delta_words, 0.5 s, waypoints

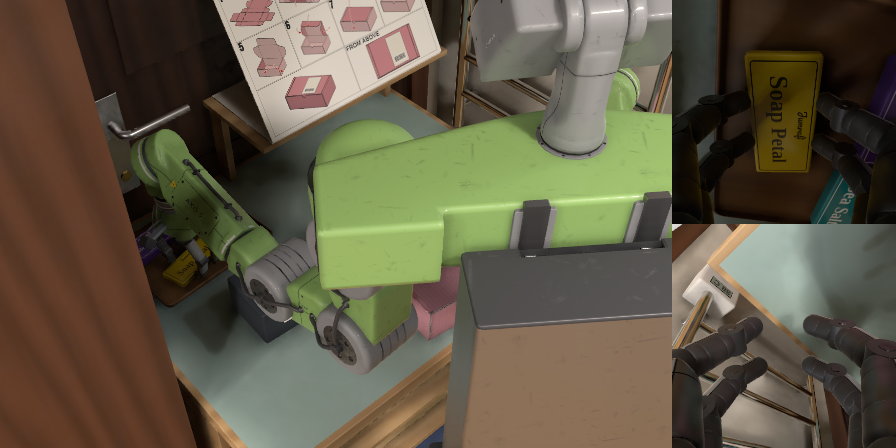R 377 1004 1116, -2 94 34, -100 0 -6, 29, tips 18 -23 146, 18 22 146, -18 22 146, -18 -22 146. L -307 1120 1043, 3 100 4, -83 0 56, 46, tips 18 30 146, 18 -32 146, -18 -31 146, -18 31 146. Base. Camera 1140, -3 71 71, 100 4 0

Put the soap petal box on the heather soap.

R right 0 tipaway 0 open 1t500499500i500501500m500501500r500499500 L left 12 up 29 away 7 tipaway 0 close 15t500486496i500520495m500520495r500481495 B500500500
